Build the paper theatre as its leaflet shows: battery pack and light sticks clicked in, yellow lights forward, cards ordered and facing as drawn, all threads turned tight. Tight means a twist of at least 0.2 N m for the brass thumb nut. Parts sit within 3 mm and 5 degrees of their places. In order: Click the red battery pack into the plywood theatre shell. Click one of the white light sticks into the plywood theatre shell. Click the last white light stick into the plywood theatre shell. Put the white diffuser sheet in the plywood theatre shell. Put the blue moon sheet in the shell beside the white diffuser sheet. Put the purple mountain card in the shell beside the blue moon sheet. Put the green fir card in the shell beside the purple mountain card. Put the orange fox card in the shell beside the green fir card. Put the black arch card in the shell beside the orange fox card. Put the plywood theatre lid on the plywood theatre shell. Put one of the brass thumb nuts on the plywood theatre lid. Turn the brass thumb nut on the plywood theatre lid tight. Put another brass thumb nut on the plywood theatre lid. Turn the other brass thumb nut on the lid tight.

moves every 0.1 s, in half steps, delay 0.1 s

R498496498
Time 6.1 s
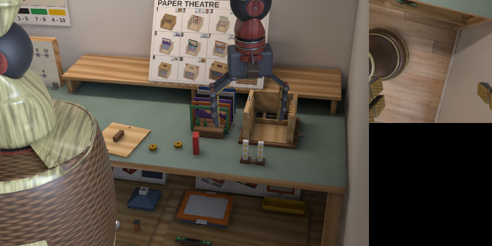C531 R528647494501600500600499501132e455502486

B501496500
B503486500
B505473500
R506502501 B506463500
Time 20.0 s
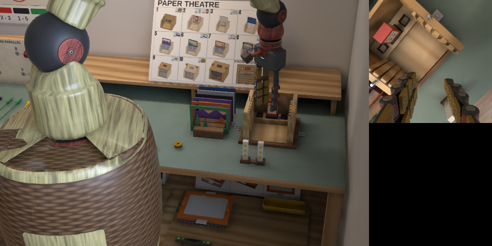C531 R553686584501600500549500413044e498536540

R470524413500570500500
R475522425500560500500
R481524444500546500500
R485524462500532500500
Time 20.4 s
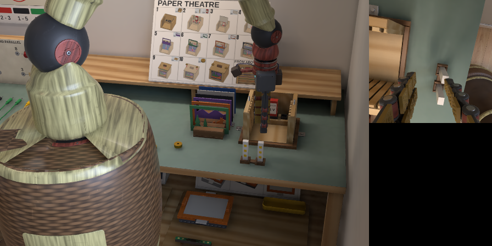C531 R547692565501600500496500400044e499534532

R492520481498516500500
R495514491
R496504496500500500500
R498498498
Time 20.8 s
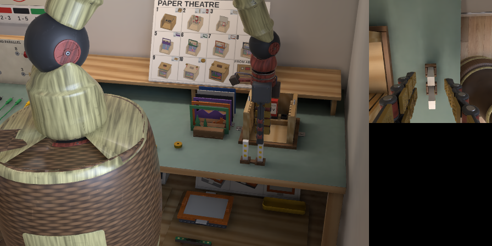C531 R545698558501600500476500403044e501537531

hold
R498496498
R498498498500500500480
R498506498500498500500
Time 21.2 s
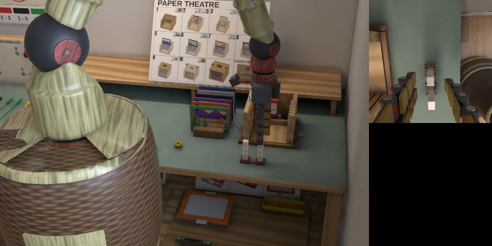C531 R545698558501600500476500403044e501537530

R500516498
R500524498500498500500
R498526498500498498500
R498518498
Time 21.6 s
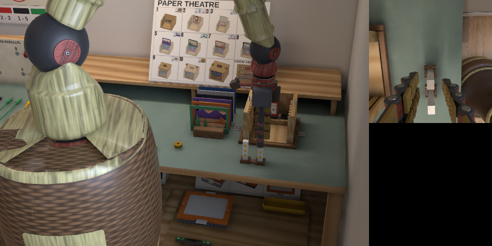C531 R545702558500600500477500403032e503540531

R496508498
R498500498
R498498498
hold
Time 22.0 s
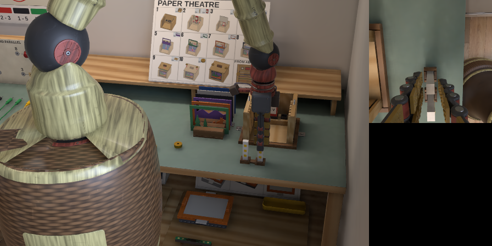C531 R545705558501600500478500403024e503542532

hold
R498496498500500500476
hold
hold
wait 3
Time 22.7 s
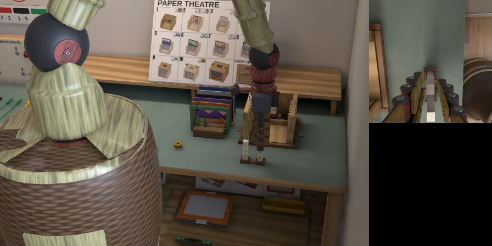C531 R545705558501600500478500403020e503542532

hold
hold
hold
hold
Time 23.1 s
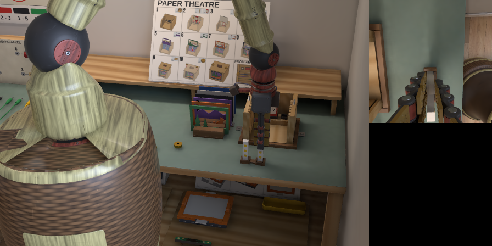C531 R545705558501600500478500403011e503542532

R498492498
R498480498
R500460500
R500434502
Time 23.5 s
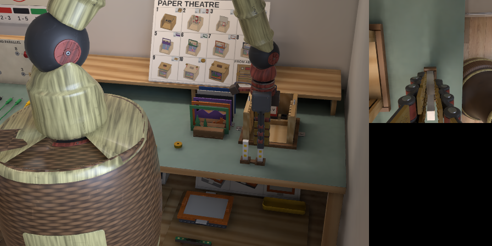C531 R545705558501600500478500403011e503541532

R508422519
R527434555
R544456587
R554480606500502502500
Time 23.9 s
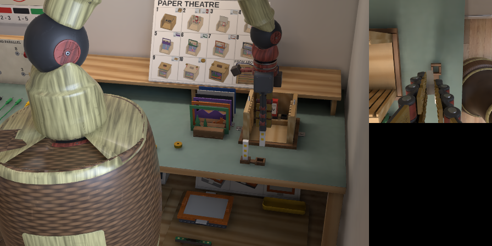C531 R548690563501600500478501403011e498533531

R556494610
R554498608
R550494603
R547494595502502496500
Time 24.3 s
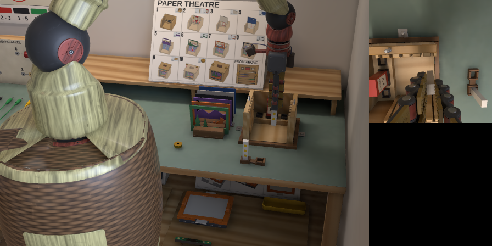C531 R560688587500600499477499403011e502543542

R542496584
R534502567
R524510546
R512514521
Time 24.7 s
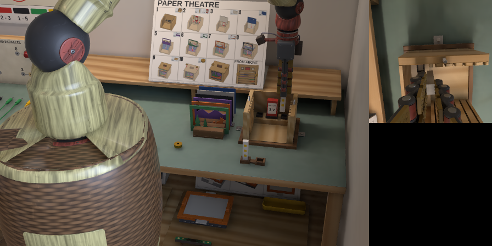C531 R568688605500600499476499403011e505555551

R502512504
R498502498
hold
hold
